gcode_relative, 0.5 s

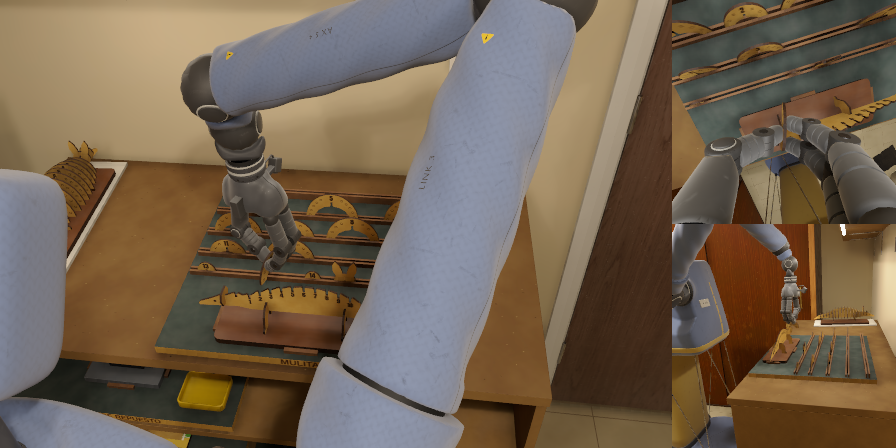R 625 -48 157, 0 -8 -100, -35 -93 8, 0, tips 0 -10 176, 15 9 178, -15 10 177. Base. Camera -147 -307 905, 75 14 -65, 15 -99 -4

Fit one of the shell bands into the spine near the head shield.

G91 G1 X-33.1 Y31.9 Z-19.8 A-0.2 B0.2 C17.6 S0.0
